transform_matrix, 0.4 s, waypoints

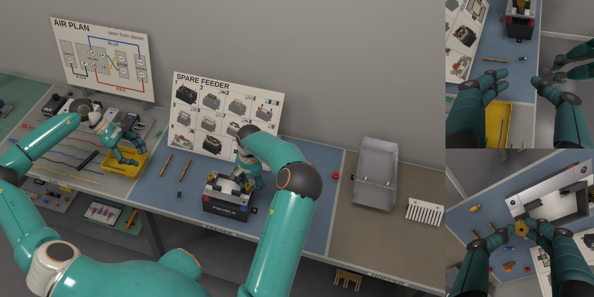R 508 -91 1009, 0 -1 -100, 35 94 -1, 15, tips 0 -16 145, 12 16 146, -12 17 146. L 482 287 1044, 5 -62 -78, -100 -9 1, 37, tips 0 27 145, 12 -27 147, -12 -26 147. Base. Camera -178 -278 2054, 59 23 -77, 33 -94 -3
right matrix: -0.938 0.346 0.000 0.508 0.346 0.938 -0.007 -0.091 -0.003 -0.007 -1.000 1.009; gripper: 0.015; thumb: 0.000 -0.016 0.145; index: 0.012 0.016 0.146; middle: -0.012 0.017 0.146
left matrix: 0.071 -0.996 0.050 0.482 -0.777 -0.087 -0.624 0.287 0.626 0.005 -0.780 1.044; gripper: 0.037; thumb: 0.000 0.027 0.145; index: 0.012 -0.027 0.147; middle: -0.012 -0.026 0.147
base: 0.000 0.000 0.000

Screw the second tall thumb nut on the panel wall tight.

right matrix: -0.998 -0.057 0.005 0.510 -0.057 0.998 -0.008 -0.091 -0.005 -0.008 -1.000 1.010; gripper: 0.022; thumb: 0.000 -0.020 0.146; index: 0.012 0.020 0.147; middle: -0.012 0.020 0.147
left matrix: 0.071 -0.996 0.050 0.482 -0.777 -0.087 -0.624 0.286 0.626 0.006 -0.780 1.045; thumb: 0.000 0.028 0.145
